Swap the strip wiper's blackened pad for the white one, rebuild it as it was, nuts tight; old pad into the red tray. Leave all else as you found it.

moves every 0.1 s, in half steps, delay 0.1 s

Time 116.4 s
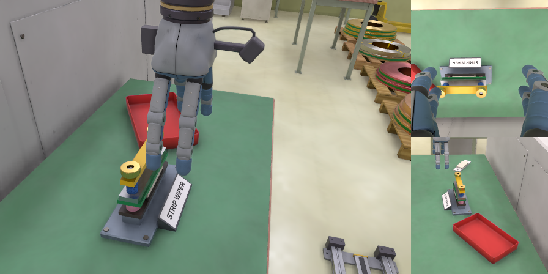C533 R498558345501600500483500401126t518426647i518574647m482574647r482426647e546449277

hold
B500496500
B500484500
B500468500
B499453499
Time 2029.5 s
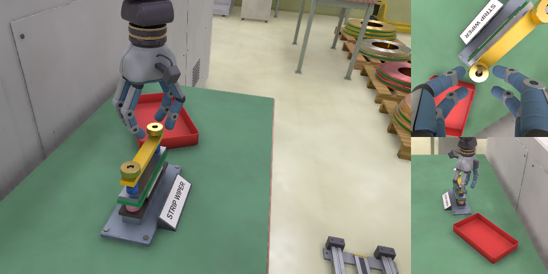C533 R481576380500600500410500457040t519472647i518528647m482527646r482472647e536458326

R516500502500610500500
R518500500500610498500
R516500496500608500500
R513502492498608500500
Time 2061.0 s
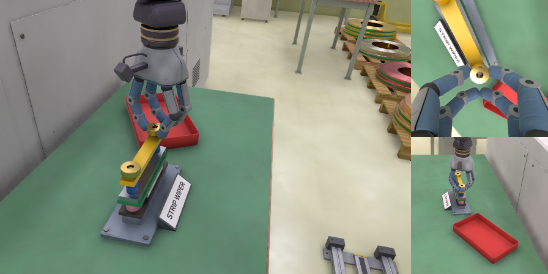C533 R485576379500600500407500538024t519481647i518520646m482508643r482492642e538457325

R485498506502382502500t499506498i500492498m500503501r500497502
R482500502502382502500i500493498m500504501r500496501
R482500500502382502500t499505498i500495498m500504501r500495501
R483500494500382500500m500504501r500496501
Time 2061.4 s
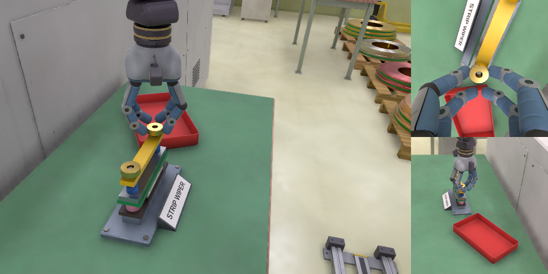C533 R482576380500600500409500458025t519480647i518521646m482511644r482488644e536458326

R485498490500384500500t499507498i501492498m500499500r500501500
R488500485502384500500t500511496i501487496m500494498r500506498
R490500483502382502500t500513495i501484494m500491496r500509496
R492500483502382502500t499513495i501485495
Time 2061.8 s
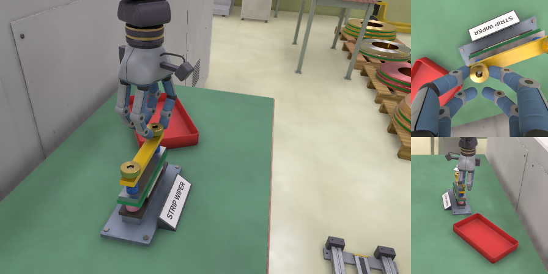C533 R479576377500600500469500405024t519480647i518520646m482508643r482491643e535458324

R498500482500384500500t499511497i501488497m500499500r500501500
R502500482500388500500t499511496i501488496
R502500484500404500500t499510497i501488497
R505500487500428500500t499509497i501490497m500502501r500499501
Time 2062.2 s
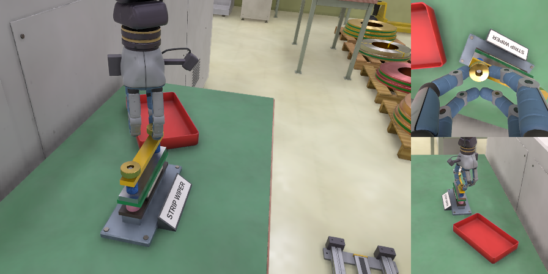C533 R480576374500600500543500409024t520480647i518520646m482508643r482492643e536457323

R501500492500460500500t499508497i501491497m500503501r500497501
Rt499507498i501493498m500504501r500496501
Ri501494498m500504501r500496501
R500500500500500500500i502494498
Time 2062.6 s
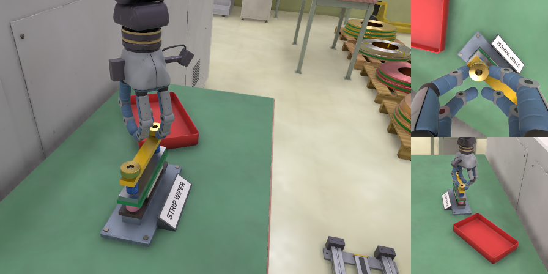C533 R480576373500600500558500419025t519479647i518520646m482512644r482488644e536457322

Rt500506498i501495498m500500501r500500501
R500500500500506500500t500502500i500498500m500499500r500501500
R500500502500514500500t500499500i500499500
R498500504500528500500i500501500m500500499r500500499
R497500506500546500500t500499500r500499500
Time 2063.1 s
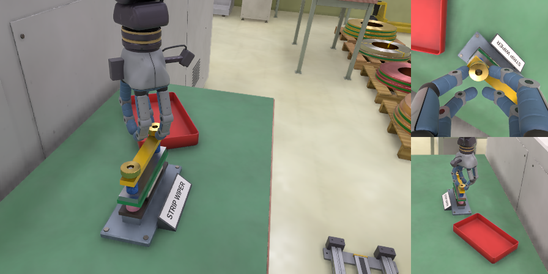C533 R479576374500600500550500413027t519478647i518521647m482511644r482489644e536457322

R497500510500574500500i500501500m500502500r500498500
R498500514500598500500t500497499i500503499m500504500r500496500
R500500518498612500500t500494499i500507500m500511501r500489501
R502500518498616500500t500493499m500513502r500487502
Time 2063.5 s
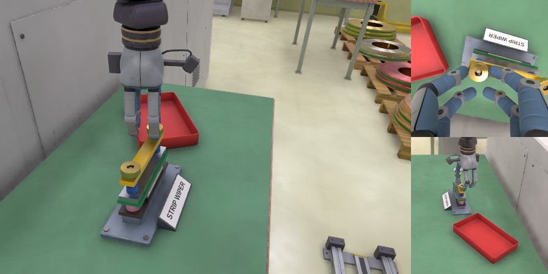C533 R479576376500600500490500401033t519475647i518524646m482515644r482485644e535458324

R506500517498616500500t500497500i500504500m500512502r500488502
R510502515500616500500m500508502
R514500513500616500500r500496501
R513500509500616500500
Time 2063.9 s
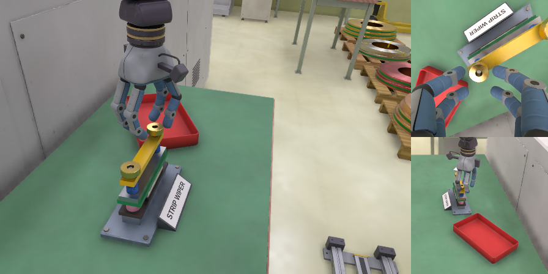C533 R480576379500600500427500431040t519471647i518528646m482526646r482474646e536458325

R515500506498616500500
R517502504498616500500m500501500
R518500500498616498500
R518500496498616498500
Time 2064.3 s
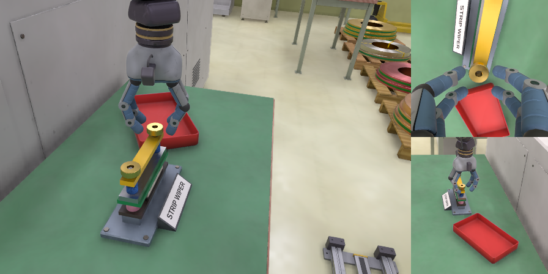C533 R484576380500600500401500516040t519472647i518528646m482528646r482473647e538458326

R517500492500616500500
R515500490500616500500
R511500487500616500500
R508500485498616500500
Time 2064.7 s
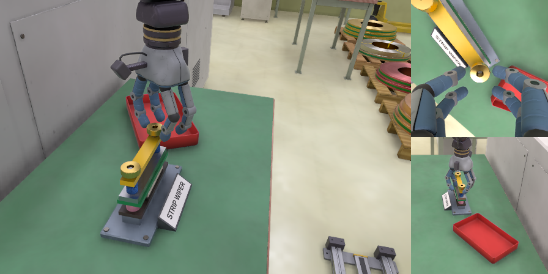C533 R487576378500600500444500583040t519472647i518528646m482528646r482473647e539456324

R506500483498616500500
R502500484498616500500
R498500482500616500500
R496500482500616500500
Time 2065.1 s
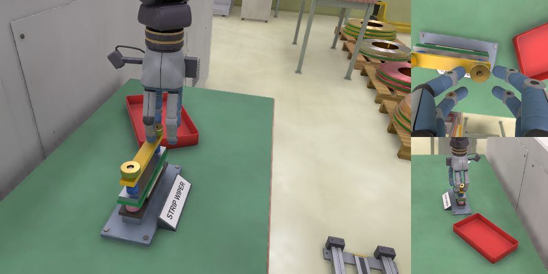C533 R488576375500600500521500598040t519472647i518528646m482528646r482473647e540455322

R492500485498616500500
R488500487498616500500
R485500490498616498500
R485502492498616498500
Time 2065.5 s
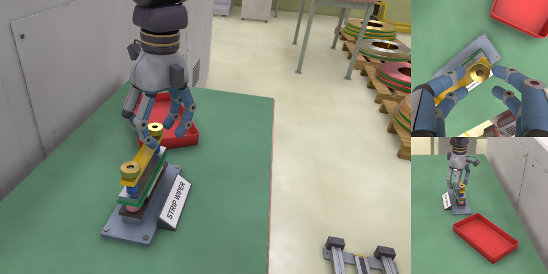C533 R485576372500600500586500552040t519472647i518528646m482528646r482473647e539455321

R483502496500616500500
R484500498500616500500
R482500502500616500500
R484500504498608500500
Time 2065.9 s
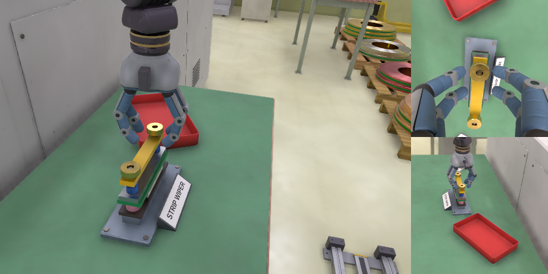C533 R483576371500600500599500483040t519472647i518528646m482528646r482473647e538455321

R490500503498570500500
R496500502500530500500
R500500500
hold
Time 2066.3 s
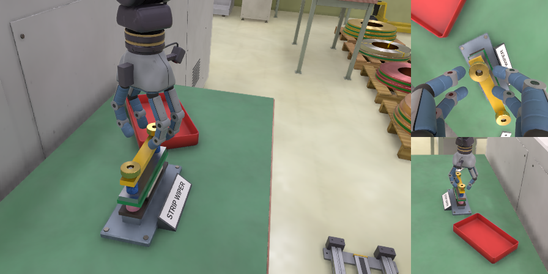C533 R481576372500600500583500444040t519472647i518528646m482528646r482473647e537456321

Rt500502500i500499500m500499500r500502500
Rt500505500i500496500m500495500r500505500
Rt500505500i500492500m500492500
Rt500505500i500496500m500496500r500505500
Rt500505500i500496500m500495500r500505500
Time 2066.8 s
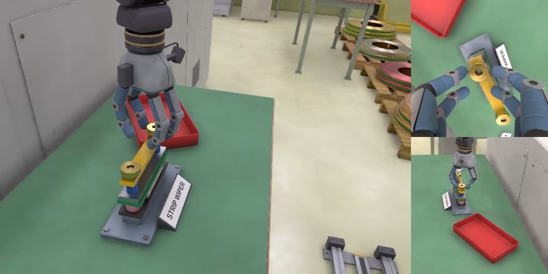C533 R481576372500600500583500445031t519476647i518523646m482523646r482477647e537456321

Rt500505500i500496500m500496500r500505500
Rt499500500
Rt500503499i500497499m500498499r500503499
Rt500508497i500491497m500493497r500508497
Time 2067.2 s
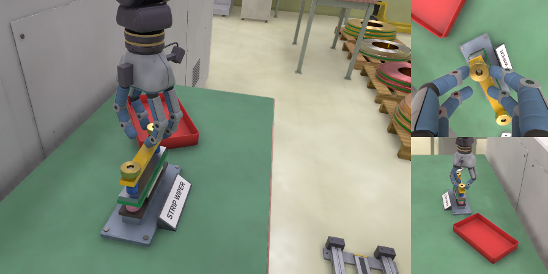C533 R481576372500600500583500445027t518478647i518521647m482519646r482482646e537456321

Rt500513496i500486495m500487495r500513495
R500500500500498500500t500513495i500485494m500487495r500513494
R502500500500490500500t500513496i500484495m500490497r500510497
R504500498500478500500
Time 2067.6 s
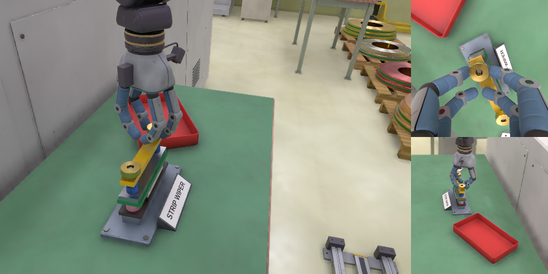C533 R481576372500600500584500446024t518480646i518520646m482507642r482493641e537456321

R506500497500460500500r500503500
R510500497500440500500t500512496i500485495m500498499r500502499
R514500498500414500500t500510497i500488496m500501500r500499500
R516500498500394500500t499508497i500490497m500503501r500497501
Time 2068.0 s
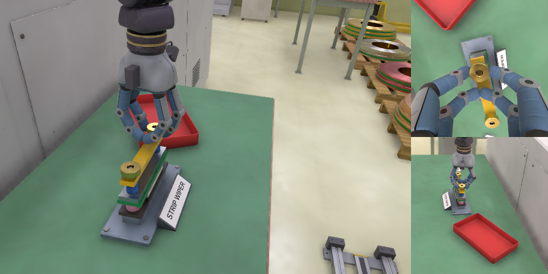C533 R482576372500600500597500476024t519480647i518520646m482507642r482494642e538455321

R516500500502384500500t499507498i500492498m500504502r500496502
R518500502502380500500t499506498i500493498m500504502r500495502
R515498510502380500500t499505498i500493498m500504501
R512498515500382500500
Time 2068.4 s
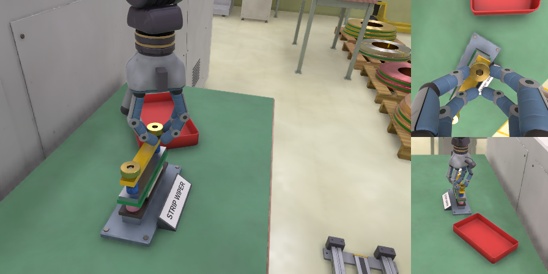C533 R486576372500600500585500553025t519480647i518521647m482511644r482490644e540455321

R510500515500382500500i500491497m500501500
R508500515500382500500t500508498i500488496m500497499r500503499
R504500518500380500500t500511496i500484494m500492497r500508497
R500500518500380502500t500510497i500485495m500494498r500506497
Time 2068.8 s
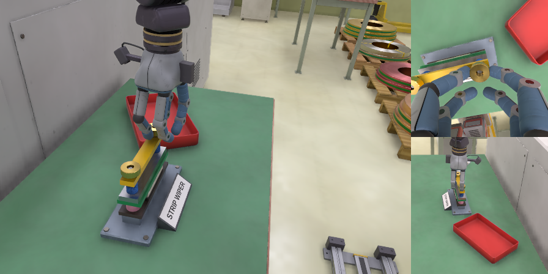C533 R488576375500600500529500596025t519480646i518521646m482513644r482489644e540455322

R498500516502382500500t499511496i500485495m500495498r500505498
R496500517502382500500t499510497i500486496m500499500r500501500
R489500513502380500500t499509497i500488496m500501500r500499500
R489500513500380500500t499507498i500490497m500502501r500498501
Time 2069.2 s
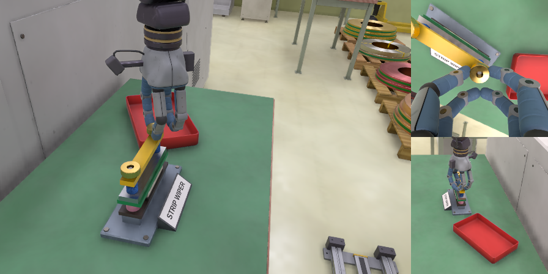C533 R487576378500600500449500586023t519481646i518520646m482508642r482494642e539456324

R485500510500380500500t499506498i500491497m500503501r500496501
R485500508502382500500i500492498m500504502r500496502
R483498506502382502500t499506498
R482500500500380500500t499504499i501494499m500504502r500496502
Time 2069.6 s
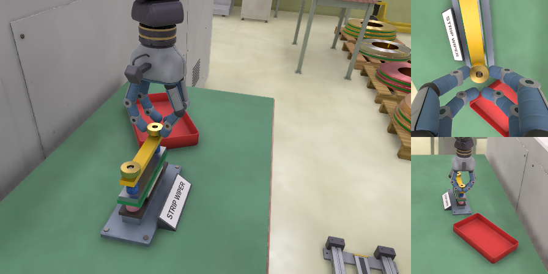C533 R484576380500600500401500511025t519480647i518521646m482511644r482490644e537458325

R482500498500380500500t499505498i501493498m500502500r500498500
R483500492502382500500i501494498m500502500r500498500
R485498490502382502500t500505498i501495498m500502500r500498500
R486500485500382502500t500507498i501492498m500499500r500501500
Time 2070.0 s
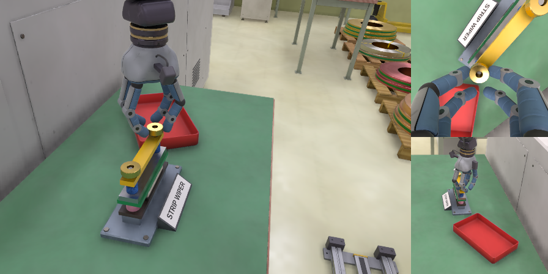C533 R480576379500600500425500434025t518480647i518521646m482514645r482487644e536458325

R490500483500382500500t500506498i501493498m500499500r500501500
R494500483502382500500t499508498i501491498m500497499r500503499
R500500482502380500500t499507498i501493498m500499500r500501500
R500500482500384502500t499508497i501491497m500498499r500502499
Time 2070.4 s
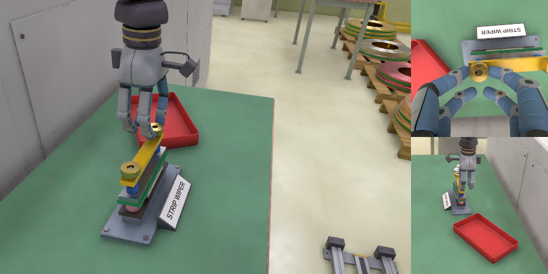C533 R479576376500600500488500401025t519479647i518520646m482513644r482488644e535458324

R502500484500404500500t500509497i501490496m500497499r500503499
R505500489500430500500t500506498i501494498m500501500r500499500
R503500494500460500500i501493498
Ri501494498
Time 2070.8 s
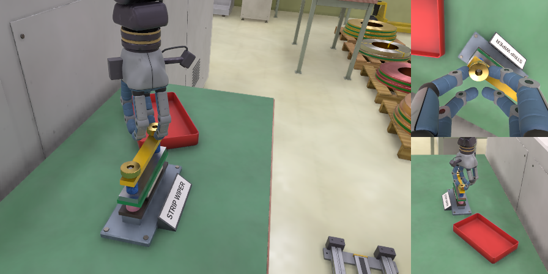C533 R480576373500600500556500417025t519479647i518520646m482511644r482490644e536457322

Rt499507498i501493498r500499500
Rt499508498i501492498m500499500r500501500
R500500500500502500500t500506498i501493498
R500500500500506500500t500502500i500498500m500499500r500501500
R500500502500514500500t500499500i500501500m500501500r500499500
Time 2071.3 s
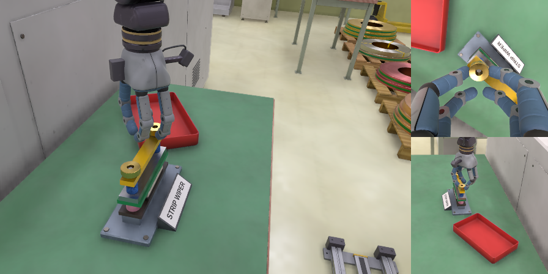C533 R480576373500600500557500418025t519479647i518520646m482512644r482489644e536457322

R498500504500528500500m500502500r500498500
R497500506500544500500t500499499
R497500510500572500500i500501500m500502500r500497500
R498500514498596500500t500497499i500503499m500504500r500496500
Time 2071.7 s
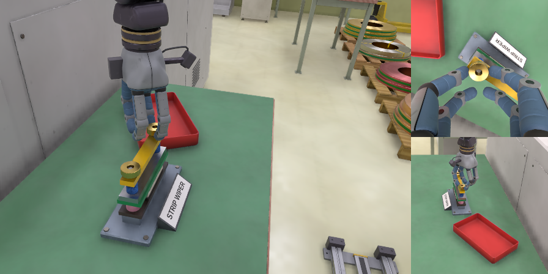C533 R479576374500600500537500407029t519477647i518522646m482513644r482488644e536457323

R500500516498608500500t500493500i500507500m500510501r500489501
R502500516498610500500t500494500m500512502r500488502
R506500515500612498500t500497500i500504501m500510502r500489502
R508502515500612498500m500506501
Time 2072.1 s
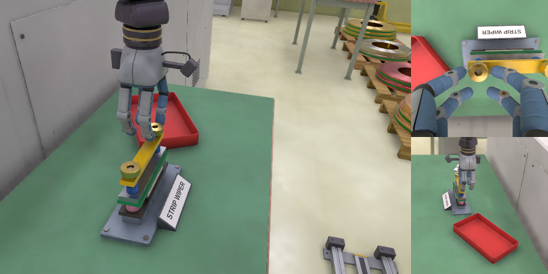C533 R479576377499600500472500404039t519472646i518527646m482521645r482479645e535458324

R512500513500612500500t500501500m500503501
R513500511498610500500
R515500508498610500500m500502501r500499501
R515502504500612500500m500501500
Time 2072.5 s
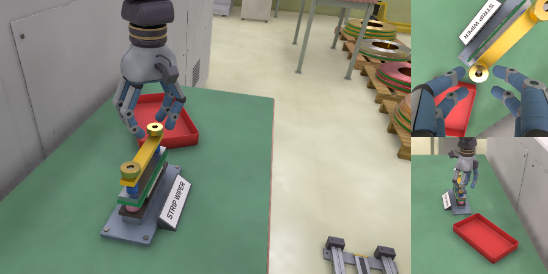C533 R482576380500600500408500460040t519472646i518528647m482527647r482473646e536458326

R518500500500612500500r500499500
R518500498498612500500
R516500496498610500500
R513500492500610500500
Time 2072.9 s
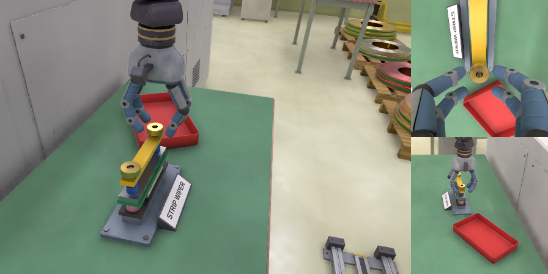C533 R485576380500600500407500536040t519472646i518528647m482528647r482472646e538457325

R513500488500612498500
R511498489500604500500
R505500491498568500500
R502500496
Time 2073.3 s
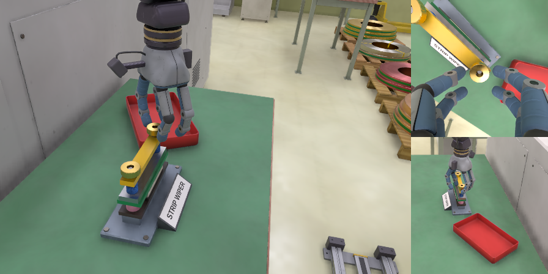C533 R487576378500600501455499589040t519472646i518528647m482528646r482472646e540456324

R500502500500506500500
hold
R500500500
Rt500501500i500498500m500498500r500501500
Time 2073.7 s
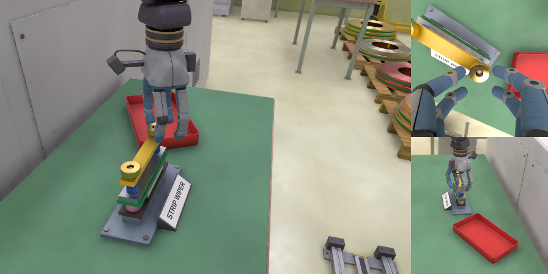C533 R487576378500600500461500592040t519472646i518528647m482528646r482472646e540456324

Rt500505500i500495500m500495500r500505500
Rt500508500i500495500r500508500
Rt500504500i500495500m500495500r500504500
Rt500504500i500495500m500495500r500504500
Rt500504500i500495500m500495500r500504500
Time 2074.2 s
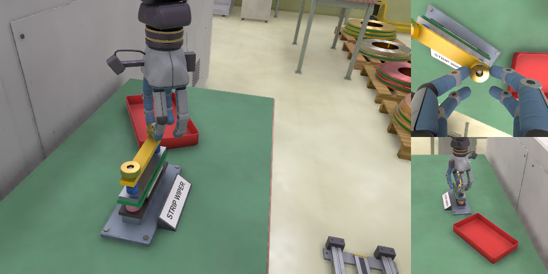C533 R487576378500600500460500592028t519478646i518523647m482522646r482478646e540456324

Rt500502500i500497499m500498500r500503500
Rt500505498i500491497m500494498r500507498
Rt500509497i500486495m500489496r500511496
Rt500510496i500485494m500488495r500512495
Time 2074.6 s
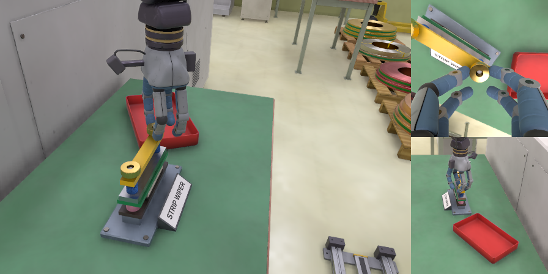C533 R487576378500600500460500592026t519479646i518521647m482518646r482483646e540456324

R500500500500498500500t500512496i500483494m500489496r500510496
R500500502500490500500i500483494r500507498
R498500502500478500500i500482494
R496498504500458500500t500512496
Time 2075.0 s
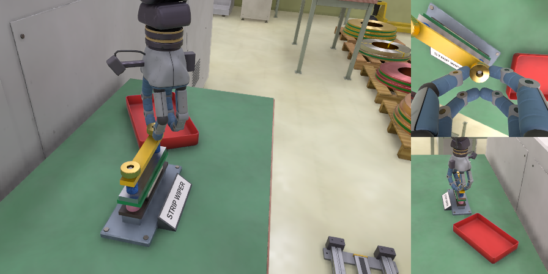C533 R487576378500600500456500590024t519480646i518521646m482507642r482493642e540456324

R495498507500438500500
R491500509500416500500
R487500510502398500500t499510497i500484495m500499500r500501500
R485500508502386500500t499509497i500485495m500500501r500499500
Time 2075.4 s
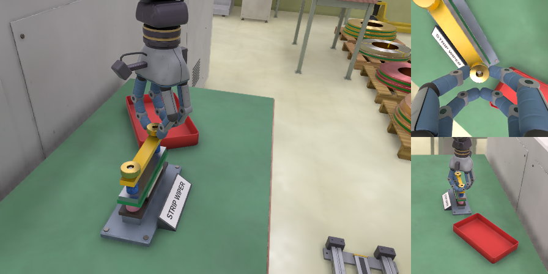C533 R485576379500600500415500552023t520481646i518520646m482507642r482494642e538457325

R485498508502384500500i500487496m500501501r500499501
R485500506500384500500t499508498i500489497m500502501r500497501
R482500502500384502500t499507498i501491497m500503501r500497501
R484500500502384502500t498506498i501492497m500504501r500496501
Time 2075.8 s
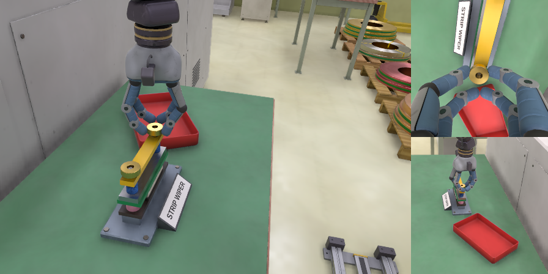C533 R482576380500600500403500474024t520480647i518520647m482509643r482491643e537458326

R483500494502386502500t499506498i501493498m500504501r500496501
R485498490502386500500i501494498m500504501r500496501
R488500485502384500500i501492498m500502501r500498501
R492500485502384500500t499508497i501490497m500499500r500501500
